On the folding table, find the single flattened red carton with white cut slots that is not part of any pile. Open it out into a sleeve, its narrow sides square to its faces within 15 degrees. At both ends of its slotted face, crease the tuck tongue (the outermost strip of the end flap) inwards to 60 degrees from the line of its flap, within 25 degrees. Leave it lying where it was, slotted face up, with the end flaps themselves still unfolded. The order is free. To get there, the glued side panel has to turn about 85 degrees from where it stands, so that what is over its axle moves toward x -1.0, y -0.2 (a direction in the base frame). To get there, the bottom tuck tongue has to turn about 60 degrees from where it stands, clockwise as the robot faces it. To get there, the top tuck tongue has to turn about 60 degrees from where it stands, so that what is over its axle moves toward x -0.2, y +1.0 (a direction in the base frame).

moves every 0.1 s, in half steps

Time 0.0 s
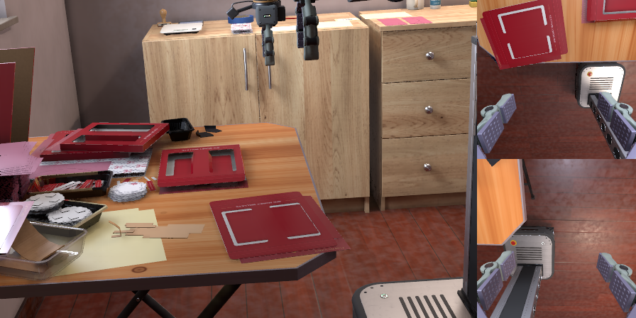C519 R516592712500600500500500600106e597547712 L525560557500600500500500600106e600484530

R501498502 L504496501500500500460
R503498505 L498496493497490503460
R502498507 L485498479492476506460
R503500511 L471498462486458513500
R504500516 L458498450481444515460
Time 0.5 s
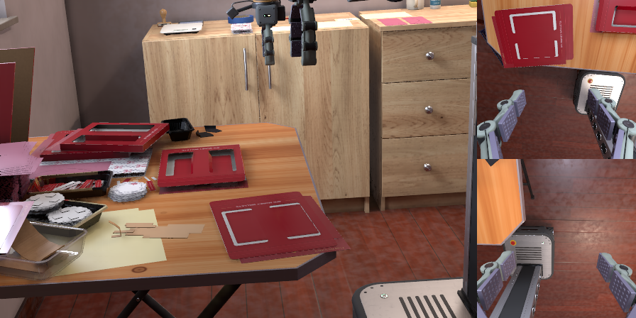C519 R516592713500600500500500600106e596547713 L522560553497600496486504599078e601489531

R505500520 L453498440478434519460
R504500522 L449498439477428520469
R504498522 L450498437475426520500
R504498522 L448498437475426520500
R505498520 L448500437474428519500
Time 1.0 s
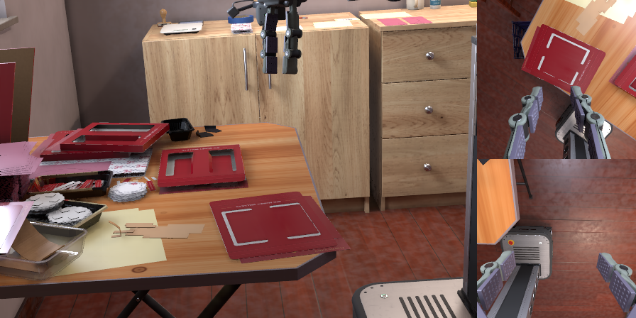C519 R517592717500600500500500600106e597547718 L512560539491597477439513578040e598510539

R503500520 L448500437474428519500
R502500521 L450498437474428519500
R502498521 L450498437473426521500
R504498522 L450496437473426521500
R505498520 L449498439473428521500
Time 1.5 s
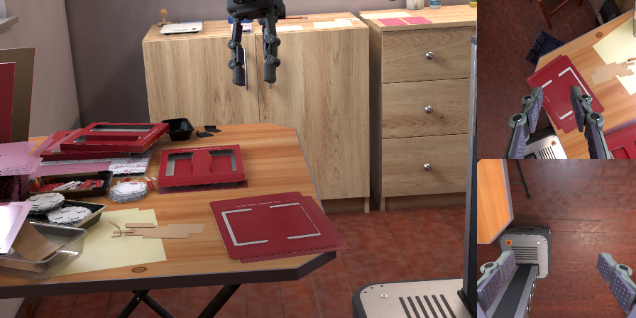C519 R517592721500600500500500600106e597546722 L501560526495590458407512536040e585524553

R505500520 L449496439474428519500
R505498520 L449498439474428519500
R503498518 L456496445476436518500
R504498516 L465496456481448515500
R503498511 L479496473486466511500
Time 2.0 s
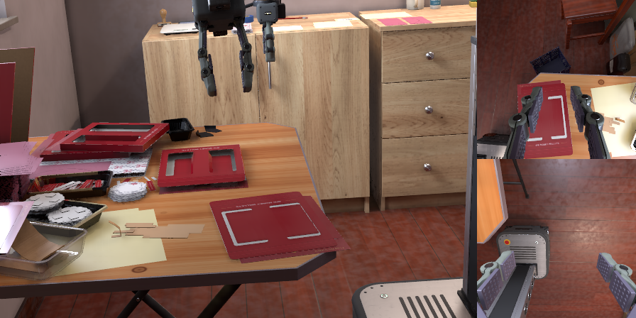C519 R517592724500600500500500600106e598546726 L491560515508583445401503490040e566524565

L489496486
hold
hold
L502496501498500501500
hold
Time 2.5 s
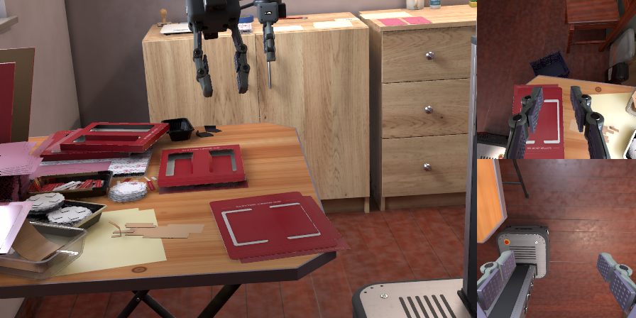C519 R517592724500600500500500600106e598546727 L490560513509582444401501485040e563522566

hold
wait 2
L506496502
R503498503
hold
L504496501
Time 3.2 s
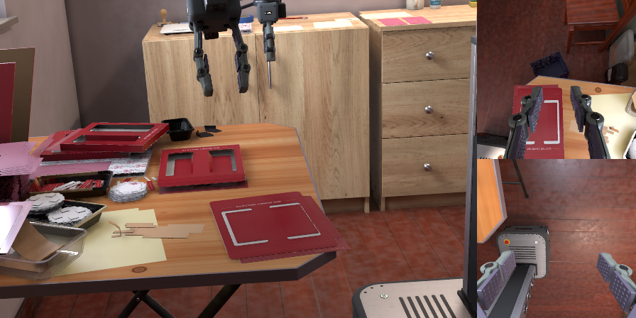C519 R517592725500600500500500600106e598545727 L490560513509582443401501485040e564523566

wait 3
R502500501
R502504501 L504504501
R502514501e496516499 L504512501e498514501
R502526501e498530499 L504526501e498528501
R502540501e498544499 L501538502e496544501
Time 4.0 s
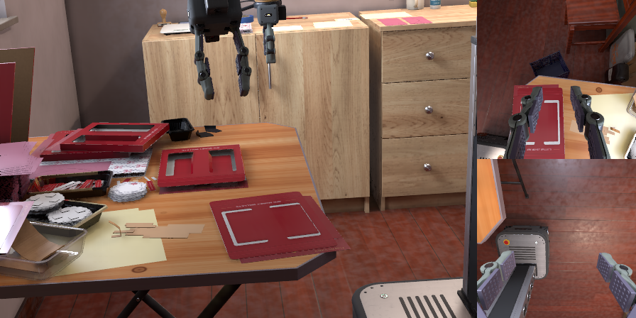C519 R517594725500600500500500600106e598547727 L491562513509582443401501485040e564524566

R502550501e498552499 L501550502e495550503
R502562501e499554498 L501560502e497554503
R502566501e499556498 L502564501e497556503
R501562502e499556498 L502560501e497556503
R501556502e498556499 L502556501e498556501
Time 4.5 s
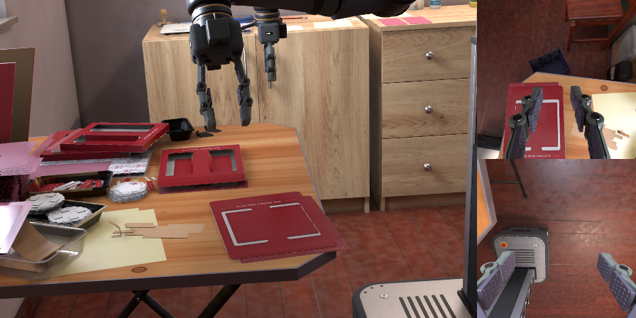C519 R517606724500600500500500600106e598558727 L490574513509582443401501485040e564535566

R501554502e498556499 L501552502e498554501
R502554501e498556499 L503552503e498554501
R502552501e498556499 L503550503e498554501
R502554501e498556499 L504552501e498554501
R502554501e498556499 L502554501e498554501
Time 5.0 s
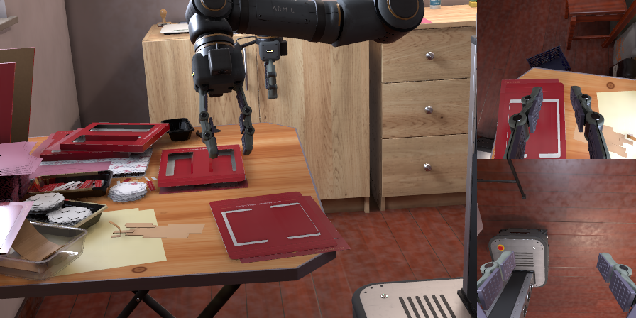C519 R517617724500600500500500600106e598569727 L490585513509582443401501485040e564547566

R502554501e498556499 L502552501e496554501
R502554501e498556499 L502552501e496554501
R501554502e498556499 L502552501e498554501
R501556502e498556499 L502554501e498554501
R501554502e498556499 L502554501e498554501
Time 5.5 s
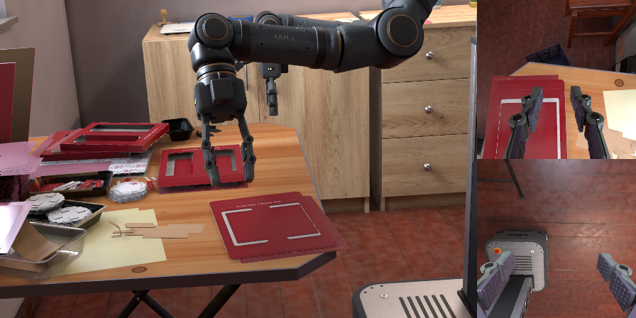C519 R517627724500600500500500600106e598581727 L490596513509582443401501485040e564558566

R502554501e498556499 L501552502e498554501
R502552501e498556499 L501552502e498554501
R502552501e498556499 L503552503e498554501
R502554501e498556499 L504552501e498554501
R502554501e498556499 L502552501e498554501
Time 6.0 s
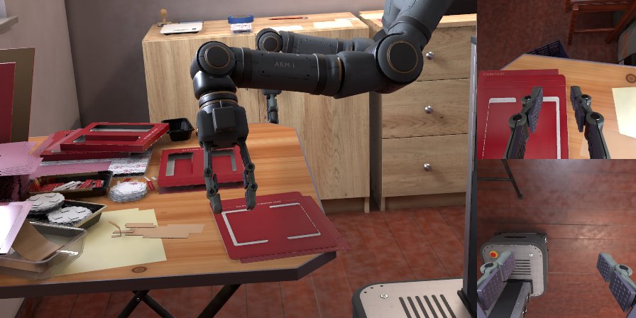C519 R517640725500600500500500600106e598592727 L490608513509582443401501485040e564569566

R502552501e498556501 L502548501e498554501
R502544501e498556501 L502542501e496552499
R501534502e495548503 L501532502e496546499
R501522502e495532503 L502520501e498530499
hold
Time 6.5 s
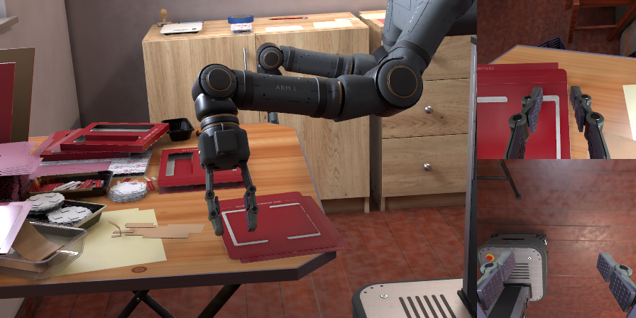C519 R518649725500600500500500600106e598603727 L490617513509582443401501485040e564580566

hold
hold
L502512501
L502524501
L499530502
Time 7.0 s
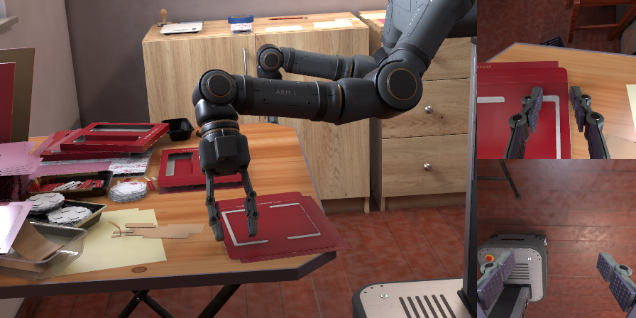C519 R517649725500600500500500600106e598603727 L490619513509582443401501485040e564580566

L501526502
L501516502
L502508501
L502508501502500501500
hold
hold
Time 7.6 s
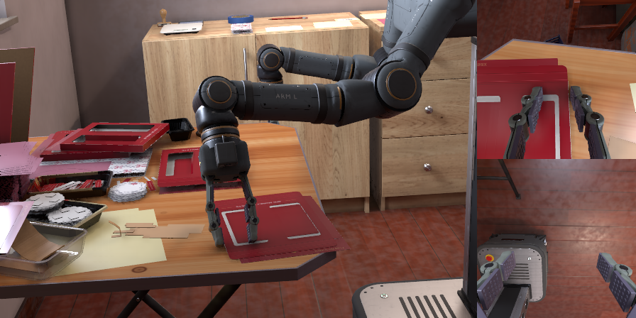C519 R518649725500600500500500600106e598603727 L490621513509582443401500485040e563580567

hold
L502508501502500501494
hold
hold
hold
hold
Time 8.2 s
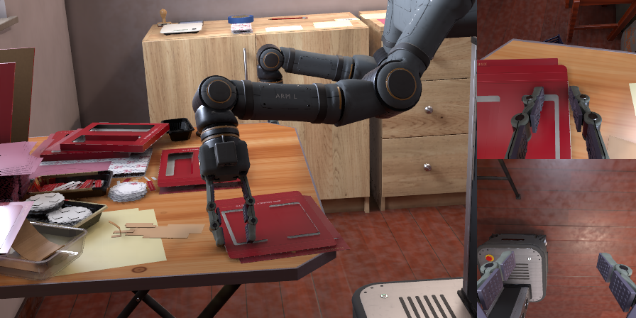C519 R518649725500600500500500600106e598603727 L490621513509582443401500485036e563580567

hold
L504508501501500502500
L506508502500500506500
L506506502499500510500
L508506502500500515500
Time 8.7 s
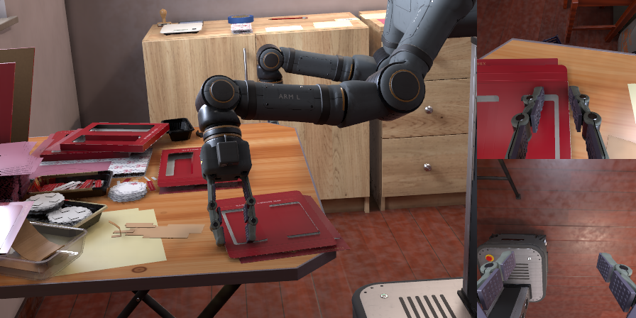C519 R518649725500600500500500600106e598603727 L490621513507581442401498485035e565581566

L508504502500500513500
L506500502
L504494501501500504500
L502484501
L502480501
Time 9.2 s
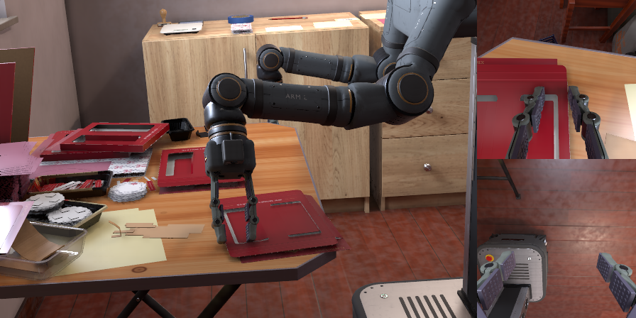C519 R517649725500600500500500600106e598603727 L491620513502582442401492485034e568582565

R502498501
hold
hold
L502496501
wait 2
L504500493511510497540
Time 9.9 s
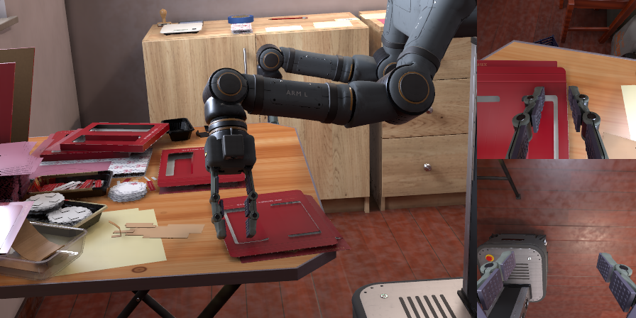C519 R518649725500600500500500600106e598603727 L491618513502582442401492485034e568582564

L506500485523520494540
L509502476536534492540
L513500470545540490540
L514500467549546489533
L514500467551548488500
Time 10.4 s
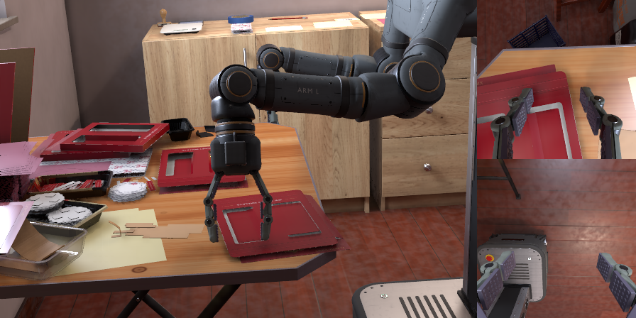C519 R518649725500600500500500600106e598603727 L492619509497593463400499505073e571576555

L513500464553548489500
L514500467551546488500
L512498472545538490500
L509498482533530493500
L507496492518520497500
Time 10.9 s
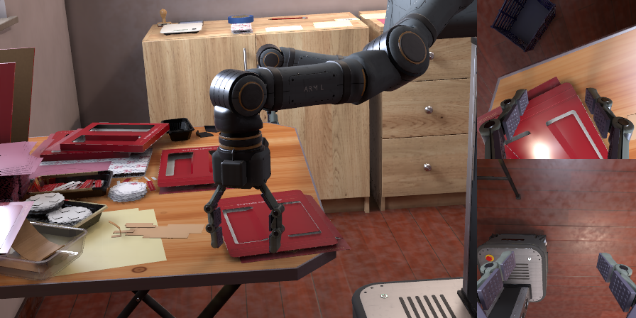C519 R517649724500600500500500600106e598603727 L494620502499600497406500535080e561561552

L504496499507510498500
hold
hold
hold
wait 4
L503498505
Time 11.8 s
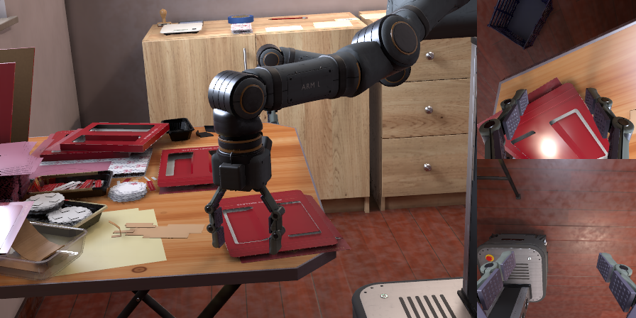C519 R518649725500600500500500600106e598603727 L494620501500600500408500539080e558558552

hold
hold
L503496503
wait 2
L503506503
L501516502499500502500
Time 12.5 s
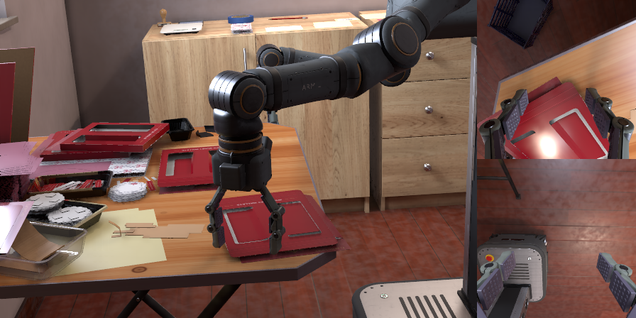C519 R517649725500600500500500600106e598603727 L495620502500600500408500539080e559559552

L501522504
L503520503
L508512500
L513504498501500502500
L516502496503500505500
